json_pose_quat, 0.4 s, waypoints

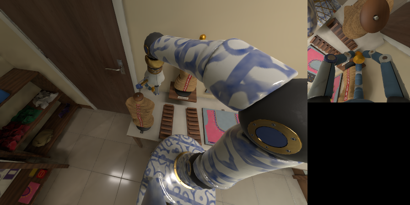R 343 292 400, 11 6 -99, 82 56 12, 24, tips 0 -20 146, 17 10 146, -18 11 146. Base. Camera 5 174 830, 50 18 -84, 33 -94 0
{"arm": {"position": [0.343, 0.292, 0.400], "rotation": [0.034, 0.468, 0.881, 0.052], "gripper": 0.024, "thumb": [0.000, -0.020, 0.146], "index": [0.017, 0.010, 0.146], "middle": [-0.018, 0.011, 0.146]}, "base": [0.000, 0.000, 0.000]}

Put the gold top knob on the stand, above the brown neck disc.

{"arm": {"position": [0.305, 0.345, 0.431], "rotation": [0.033, 0.447, 0.892, 0.063], "gripper": 0.010, "thumb": [0.000, -0.008, 0.141], "index": [0.002, 0.001, 0.138], "middle": [-0.003, 0.002, 0.138]}}
